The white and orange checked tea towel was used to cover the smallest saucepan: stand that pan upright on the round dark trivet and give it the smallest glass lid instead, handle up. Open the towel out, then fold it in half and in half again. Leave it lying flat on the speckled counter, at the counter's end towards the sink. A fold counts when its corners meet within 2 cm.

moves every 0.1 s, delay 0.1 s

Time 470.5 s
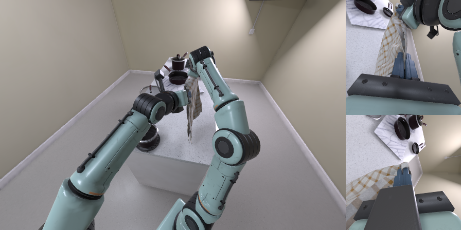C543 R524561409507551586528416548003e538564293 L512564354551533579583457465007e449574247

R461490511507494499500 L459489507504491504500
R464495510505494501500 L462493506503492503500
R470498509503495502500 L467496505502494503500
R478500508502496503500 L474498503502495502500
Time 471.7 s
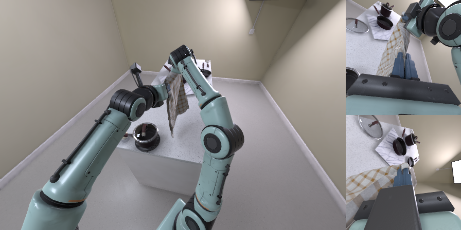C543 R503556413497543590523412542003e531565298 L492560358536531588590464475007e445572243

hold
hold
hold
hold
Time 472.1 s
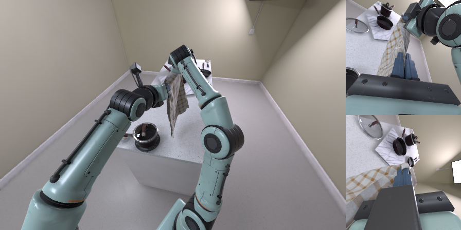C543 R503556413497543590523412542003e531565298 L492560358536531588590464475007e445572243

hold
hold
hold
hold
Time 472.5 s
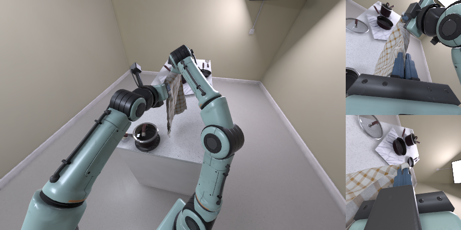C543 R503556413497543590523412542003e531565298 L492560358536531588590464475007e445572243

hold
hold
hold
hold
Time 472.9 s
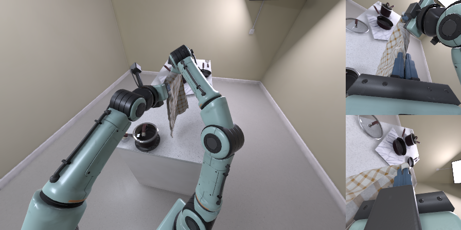C543 R503556413497543590523412542003e531565298 L492560358536531588590464475007e445572243

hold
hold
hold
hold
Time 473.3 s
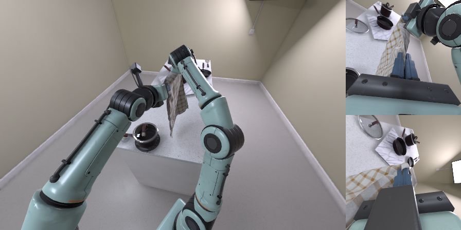C543 R503556412497543590523412542003e531565298 L492560358536531588590464475007e445572243

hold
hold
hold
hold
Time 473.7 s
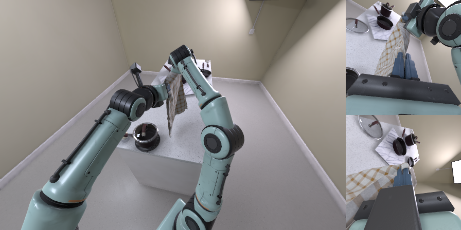C543 R503556413497543590523412542003e531565298 L492560358536531588590464475007e445572243

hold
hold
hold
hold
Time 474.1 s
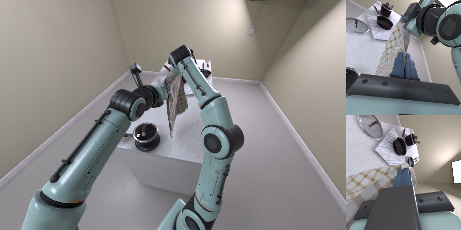C543 R503556412497543590523412542003e531565298 L492560358536531588590464475007e445572243

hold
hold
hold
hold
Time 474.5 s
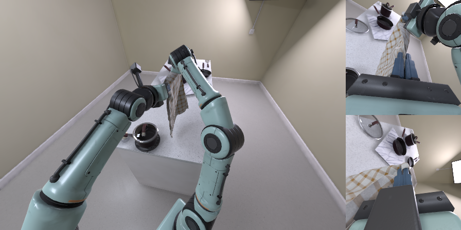C543 R503556412497543590523412542003e531565298 L492560358536531588590464475007e445572243

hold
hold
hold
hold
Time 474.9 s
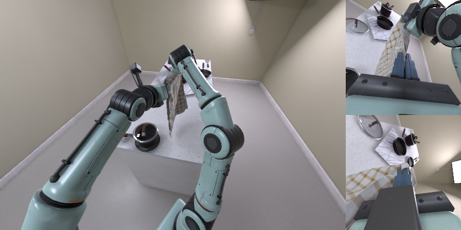C543 R503556412497543590523412542003e531565298 L492560358536531588590464475007e445572243

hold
R500502500501499504500
R497503496501498509500
R494504492500497516500
R491505489499497520500
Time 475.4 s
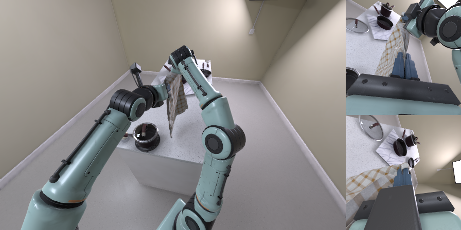C543 R502557411494542591527413542003e534564296 L491560358536531588590464476007e445572243

R492504492497498522500
R493503496494499523500 L499500500
R494501499493499523500
R495501500492500523500
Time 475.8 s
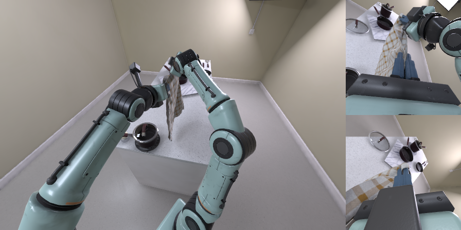C543 R500558409481542589547424546003e536564294 L491559358536530588590464475007e444572243

R495501500492500523500
R495500500491500523500 L500501500
R495500500491500523500
R495500501491500523500
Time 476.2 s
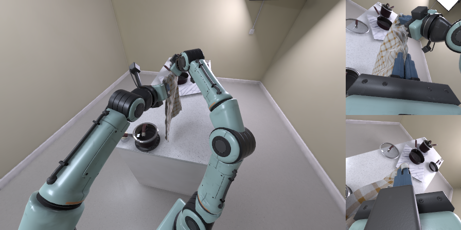C543 R498558409469544584564444553003e536565295 L491559358536530588590464475007e444572243

R496500501492500523500 L499500500
R495500500492500523500
R495500500492501523500
R495501500491502522500
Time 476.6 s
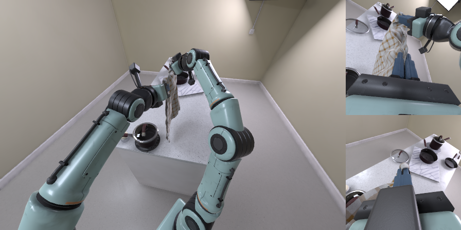C543 R496558409457542580576469557003e536565296 L491559358536530588590464475007e444572242

R495501501490505521500 L499501499
R494501501489508520500 L499501499499499500500
R494501501489510519500
R494500501489510518500 L499500499
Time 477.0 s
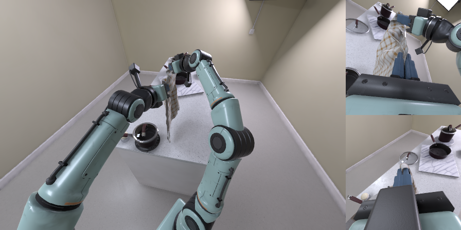C543 R494558410452540578584496554003e536565296 L491560357536531588590464476007e444572242

R495501502489510518500 L500500499500499500500
R494500502488510518500
R494501501488510519500 L499501499
R494500501488510519500 L499500499500499501500
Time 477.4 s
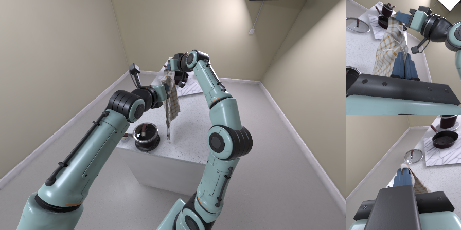C543 R492559410453540579588521542003e535565297 L491560357535531588590464477007e444572242

R495500501489510519500 L499501499
R495500501489510518500 L500500498
R495500501489510518500 L499501499499499500500
R494500501488510518500 L499500499
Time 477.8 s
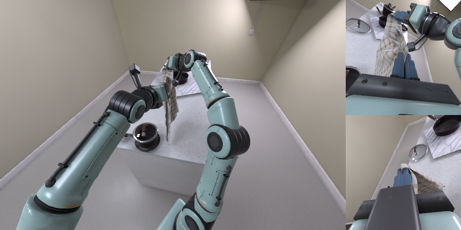C543 R491559410454540579586542529003e534565297 L490560357534531589591465478007e444571241

R494500501488510519500 L499501499
R494501502488511519500 L500500499500499500500
R494501502489511519500
R494501502490512518500 L500500499
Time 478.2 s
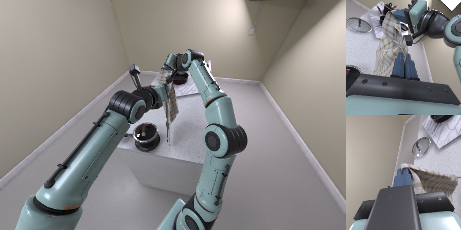C543 R489559411454541579575565509003e533565298 L490560357533532589591464479007e445571241

R494500502491513518500 L499501499499499500500
R493501502491513518500 L499501499
R493501502492514518500
R493501502492514518500 L500500499500499500500
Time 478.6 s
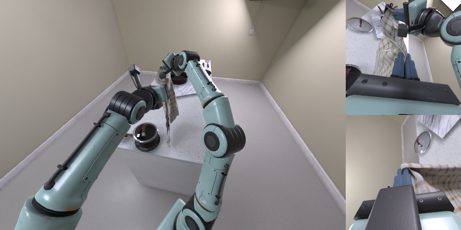C543 R486559412458540581560580491003e532565299 L490560356532533589591464480007e445571240

R493501502492515517500
R493500502491515518500 L500500499
R493501503491514518500 L499500499500499501500
R493501503492514518500
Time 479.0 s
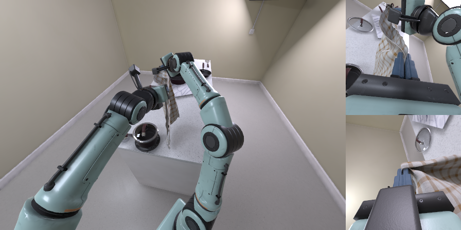C543 R484560412463540584542588477003e531565299 L490560356532533589591464481007e445570240

R493501503492514517500
R493500502492515517500 L500500499499499500500
R493500502491515518500
R493501502492515518500 L500500499
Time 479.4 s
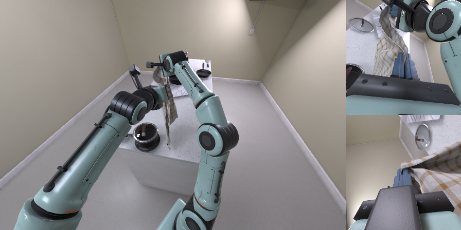C543 R482560413469542586516591461003e527566301 L490561356530534589592465482007e445570240

R495501502493513516500 L500501499500499500500
R495501502494510513500 L500501499
R498500502496507508500
R499500501
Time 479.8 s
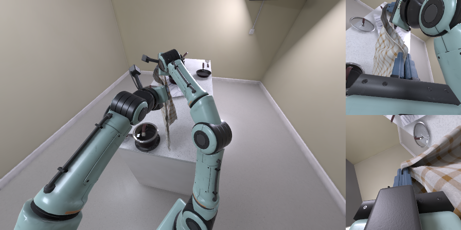C543 R480560414474544586493588453003e524567303 L490561355530534589592465483007e446570239

hold
hold
hold
hold
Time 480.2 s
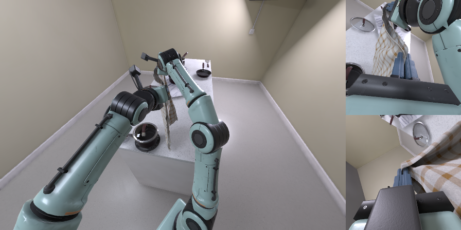C543 R480560414475544586490587453003e524567303 L490561355530534589592465483007e446570239

hold
hold
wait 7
R503504500499499498500 L502503500499501500500
R507509500498497495500 L505508499498503500500
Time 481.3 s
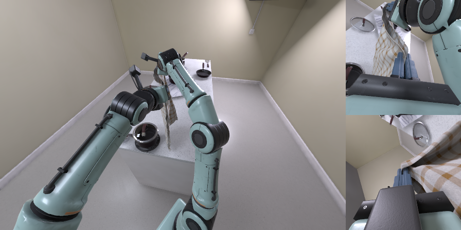C543 R480561414475544586491587452003e524567303 L490561355530534589592465483007e446570239

R513516500497496490500 L510515499497505500500
R518522501497495486500 L514520499496507500500
R521525501496494484500 L516522499495508500500
R522527501496493483500 L516523499495508500500
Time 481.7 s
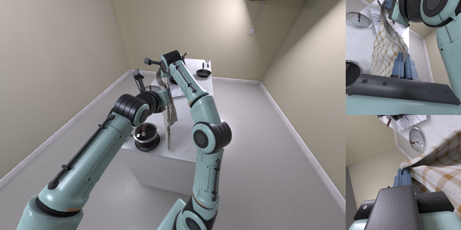C543 R485567415477551583506586449003e526567302 L494567355536538585591464478007e444571241

R523526501495493483500 L518523498495508500500
R524526500495494483500 L519523498495509500500
R527525499495494485500 L521522497496509500500
R530524497495495486500 L524521496496510499500
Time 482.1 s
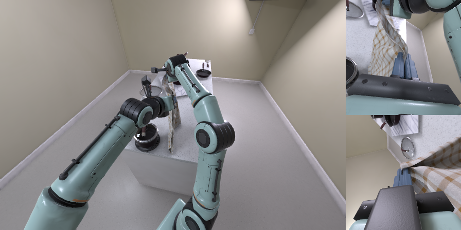C543 R493576415482559579526580446003e528567302 L500575354544542579588462471007e443574244

R534523496494495488500 L529519495497511499500
R537521494494496489500 L532519494497512499500
R539521494494496490500 L533518493498512499500
R539521493494496491500 L534517493498512499500
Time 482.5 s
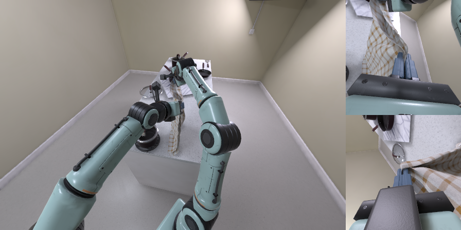C543 R505583413486566574539572443003e532566300 L510581353555545571583460461007e443577248

R540520493494496492500 L535516492498512498500
R540519493494497493500 L535515493498512499500
R540518494494498494500 L534514493498511498500
R539517494494499495500 L533514493498509498500
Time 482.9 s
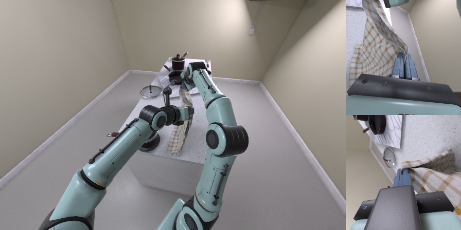C543 R519590411489572568548564440003e535566298 L522587350564545562576458451007e444581254

R538515494494500497500 L532512493498508497500
R537514493494501499500 L532512493497507497500
R538513493494502500500 L532511493497506497500
R538513493493503501500 L532511493497505497500
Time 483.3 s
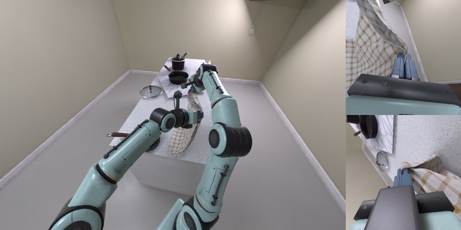C543 R531595408491577563549559435003e537566298 L533591348571545554571454446007e447583258

R538512494494503501500 L531511493497505497500
R536512494494503501500 L530510493497505497500
R531510495495502501500 L525508495497504497500
R524508496496502501500 L520506496498503497500
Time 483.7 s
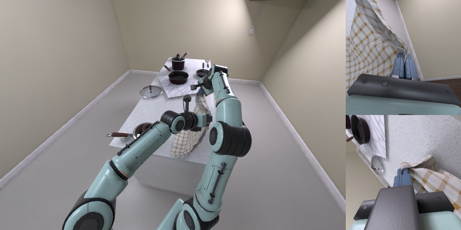C543 R544599406492581558546555430003e537567300 L543594345575544549566450444007e452586261

R514504498 L512504498
R506502499
hold
hold
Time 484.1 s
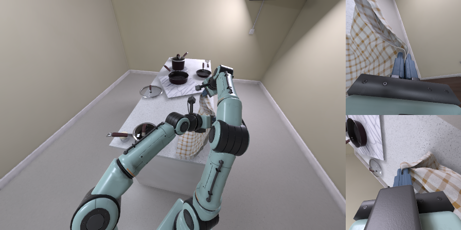C543 R547600406492582556545554428003e537567300 L546595345577543548564448444007e453587262

hold
hold
hold
hold
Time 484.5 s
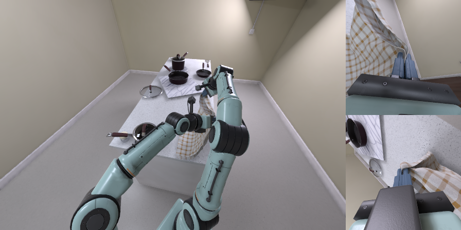C543 R547600406492582556545554428003e537567300 L546595345577543547564448444007e453587262

hold
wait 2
R503504499499501500500 L501504499498499498500
R507509498498503501500 L502510499495498496500
R513517497496506503500 L503519498490497493500
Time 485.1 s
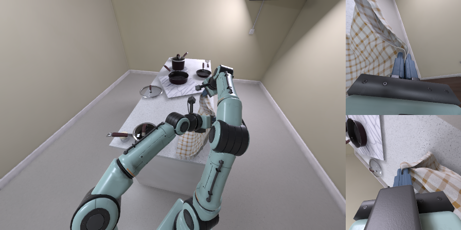C543 R548601405492582556544553428003e537567301 L546596345577543547564447445007e452587262

R518523496495508505500 L504527498486495490500
R521527496494509505500 L505533498483494488500
R522529496494510505500 L505535498481493487500
R521531496494511506500 L504536498482493487500
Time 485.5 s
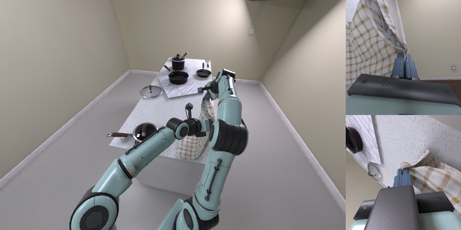C543 R554608404493585552535551421003e537568302 L548605344579542545560432458007e450589264

R519533496493513506500 L502537499482492487500
R516534496492514506500 L500539499483491488500
R512536496491514506500 L498539499484491489500
R507536497491514506500e493508517 L493538500486491491500
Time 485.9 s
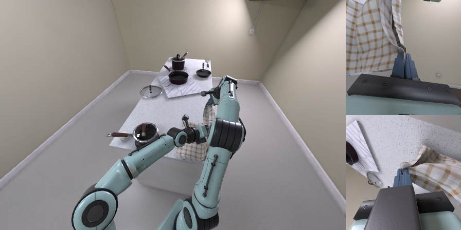C543 R560620403494589546519546413003e536570307 L549618344581539544552417480007e447593266

R501536498491513506500e491509518 L490538501488491493500
R494534500491511505500 L485536502491491495500
R489533501491509505500 L482536502492491497500
R485532502491507504500 L480533503494492500500
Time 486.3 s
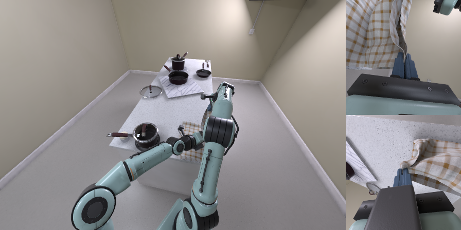C543 R560632402494593537503537407003e533574313 L545631344579539547546411497007e444595266

R482532502491507504500 L479531503495493501500
R480530503491506504500 L477530504496493503500
R479529503491505504500 L475529505497493503500
R480527504492504505500 L476527505498494504500
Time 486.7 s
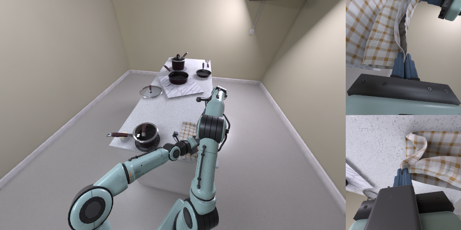C543 R555642403492595529495529404003e531577317 L539640345575542551546412505007e442595266

R480526503492504505500 L476526505498495504500
R481524504492504505500 L476525505499495505500
R481523503492503504500 L476523505499495505500
R484520503493503504500 L479519504499496504500
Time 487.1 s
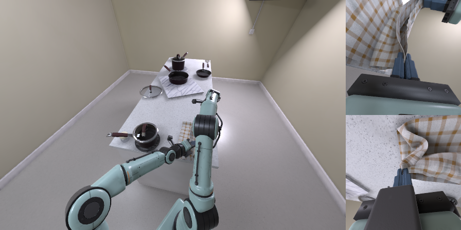C543 R547652404487597519488517402003e528584325 L529650347568547556550414511007e441594264

R487515502495502503500 L483515503499497503500
R493509501 L489509502500498502500
R496504500
L499501500
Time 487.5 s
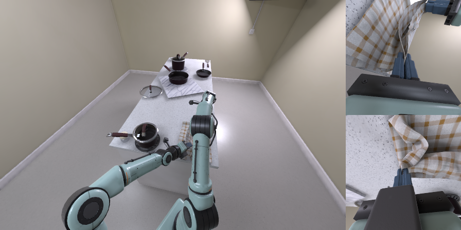C543 R543657405484598514485512402003e527586327 L524655348565550558553416513007e440594264

hold
hold
hold
L500500500
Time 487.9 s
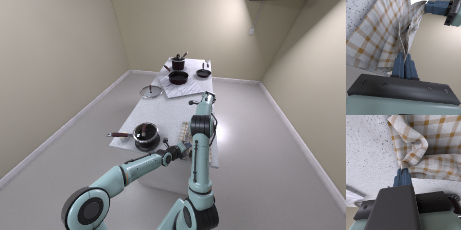C543 R543657405484598514486512402003e527586327 L524655348565550558553416513007e440593264

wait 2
R498503500499502501500 L495503500498498500500
R495506499498503501500 L490506500497497500500
R491510498497504501500 L483509501495495500500
R489512497496505500500 L480511501494494501500
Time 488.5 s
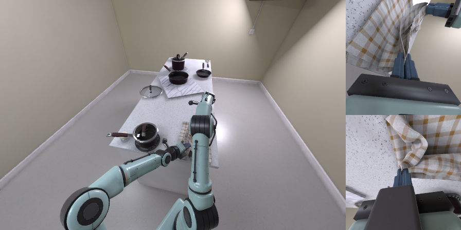C543 R542658405484598513483510402003e527587328 L522656348563551558553417516007e440593264

R489513496496505500500 L478513502494494501500
R490514496496505500500 L479514501494494501500
R491515496497505501500 L480514502495495501500
R492515496497505501500 L481514502495495501500
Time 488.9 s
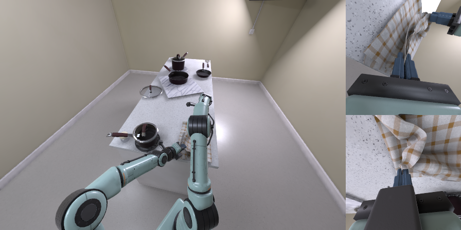C543 R538663404484598509477505403003e524588329 L514661349558556559552419526007e439592263

R493515496497505501500 L482514503496495501500
R493515495497504501500 L483514503496496501500
R494515496497503501500 L485514503497497501500
R495514496498503501500 L486514503497497501500
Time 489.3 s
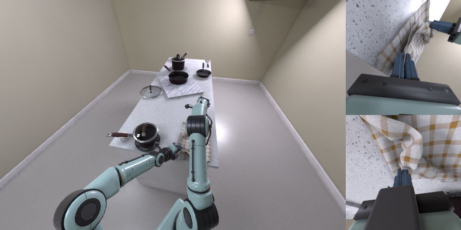C543 R536668402484598507472502404003e523589330 L508666350555559559552421532007e438593263

R496513496498503501500 L488514502497497500500
R497512496498503501500 L490512502
hold
R499504499 L497503501
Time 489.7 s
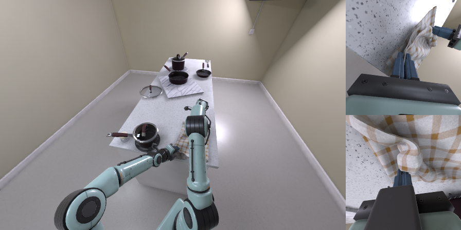C543 R535672401483598505469500405003e522590331 L505670350553561559551421535007e437595264

hold
hold
L500502500498500502500
L500504500495500504500
L500507501492500507500
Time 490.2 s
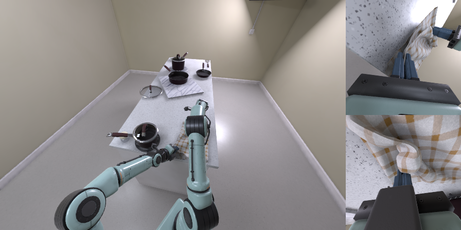C543 R535672401483598505469499405003e522590331 L504671350553562558552422536007e438595264

L501509501491499508500
L501509501493499507500
L500509500
L499508500
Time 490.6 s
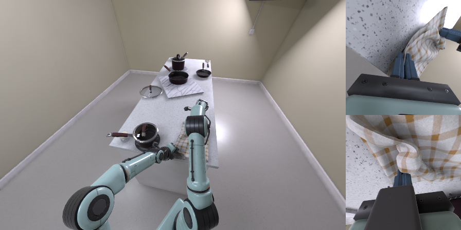C543 R535672401483598505469499405003e522590331 L505673351547571552557430543007e444593265

L499506500
L500504500
hold
hold
R500501501500500500510
